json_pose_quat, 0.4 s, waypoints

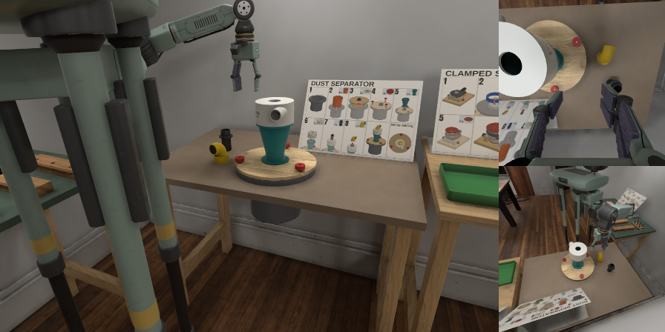R 555 -411 278, 0 0 -100, 56 83 0, 64. Base. Camera -527 -283 437, 91 -10 -40, -13 -99 -5
{"arm": {"position": [0.555, -0.411, 0.278], "rotation": [0.003, -0.294, -0.956, -0.001], "gripper": 0.064}, "base": [0.000, 0.000, 0.000]}

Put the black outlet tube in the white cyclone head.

{"arm": {"position": [0.654, -0.345, 0.250], "rotation": [-0.001, -0.344, -0.939, 0.000], "gripper": 0.058}}
